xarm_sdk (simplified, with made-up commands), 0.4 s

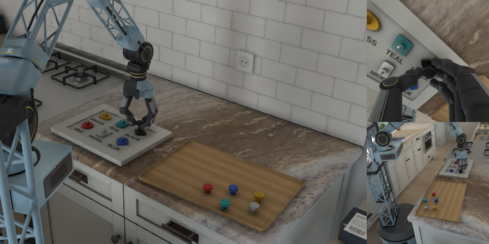R 758 -76 985, -1 0 -100, 26 -97 0, 27, tips 0 -23 176, 30 16 176, 0 27 179, -30 17 176. Camera -864 -718 1913, 85 25 -47, 29 -96 2
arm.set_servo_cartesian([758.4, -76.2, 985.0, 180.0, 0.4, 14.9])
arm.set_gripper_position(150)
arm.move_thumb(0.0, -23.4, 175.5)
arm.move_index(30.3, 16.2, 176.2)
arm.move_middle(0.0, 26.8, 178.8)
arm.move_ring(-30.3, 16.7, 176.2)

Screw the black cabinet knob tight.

arm.set_servo_cartesian([760.4, -76.5, 983.9, 179.5, 0.2, -34.4])
arm.set_gripper_position(69)
arm.move_thumb(0.0, -13.9, 172.2)
arm.move_index(30.3, 15.9, 176.1)
arm.move_middle(0.0, 16.8, 176.4)
arm.move_ring(-30.3, 16.7, 175.9)
